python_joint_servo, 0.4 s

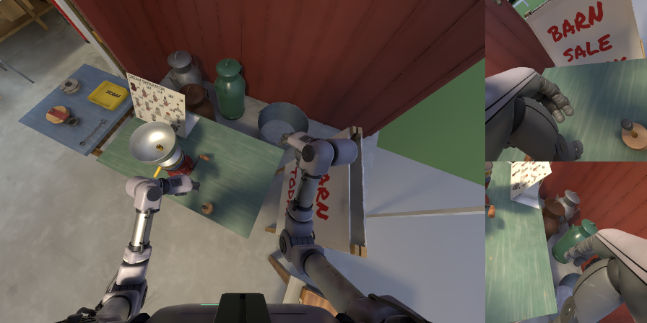R joints 15 -8 123 10 -105 -25, 480 -189 394, 0 0 -100, 87 50 0, 96, tips 15 -12 123, 26 105 124, 5 106 125, -16 106 122, -40 102 103. L joints -10 20 121 53 -88 -54, 354 240 249, 0 -1 -100, -34 94 -1, 33, tips 15 -23 124, 23 -71 125, 5 -71 125, -11 -40 66, -27 -38 60. Torso joints 619. Base. Head 0 69. Camera 216 0 987, 36 0 -93, 0 -100 0
right.servo_j([0.256, -0.141, 2.142, 0.177, -1.829, -0.433])
right.gripper.move(0.096)
right.move_thumb(0.015, -0.012, 0.123)
right.move_index(0.026, 0.105, 0.124)
right.move_middle(0.005, 0.106, 0.125)
right.move_ring(-0.016, 0.106, 0.122)
right.move_little(-0.040, 0.102, 0.103)
left.servo_j([-0.173, 0.349, 2.116, 0.917, -1.540, -0.940])
left.gripper.move(0.033)
left.move_thumb(0.015, -0.023, 0.124)
left.move_index(0.023, -0.071, 0.125)
left.move_middle(0.005, -0.071, 0.125)
left.move_ring(-0.011, -0.040, 0.066)
left.move_little(-0.027, -0.038, 0.060)
torso.move(0.619)
base.move(0.000, 0.000, 0.000)
head.move(0.000, 1.200)

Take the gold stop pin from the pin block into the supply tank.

right.servo_j([0.255, -0.140, 2.143, 0.178, -1.828, -0.432])
left.servo_j([-0.229, 0.139, 1.935, 0.773, -1.572, -1.353])
left.move_ring(-0.012, -0.040, 0.065)
head.move(-0.002, 1.200)
